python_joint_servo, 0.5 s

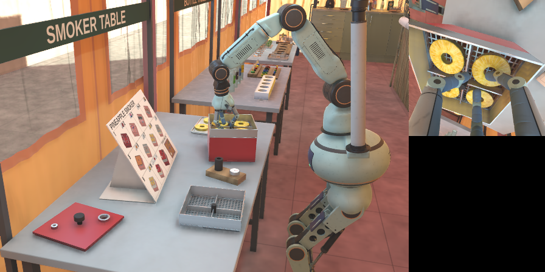R joints -16 25 101 -13 56 26, 434 88 150, -12 -20 -97, 99 -4 -11, 34, tips 0 -24 146, 22 13 147, -22 13 146. Torso joints 270. Base. Camera 149 1821 785, 20 -91 -37, -97 -22 2
arm.servo_j([-0.282, 0.436, 1.768, -0.234, 0.985, 0.460])
arm.gripper.move(0.034)
arm.move_thumb(0.000, -0.024, 0.146)
arm.move_index(0.022, 0.013, 0.147)
arm.move_middle(-0.022, 0.013, 0.146)
torso.move(0.270)
base.move(0.000, 0.000, 0.000)

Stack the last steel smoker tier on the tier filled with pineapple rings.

arm.servo_j([-0.284, 0.392, 1.748, -0.225, 1.047, 0.444])
arm.gripper.move(0.037)
arm.move_thumb(0.000, -0.026, 0.146)
arm.move_index(0.022, 0.013, 0.146)
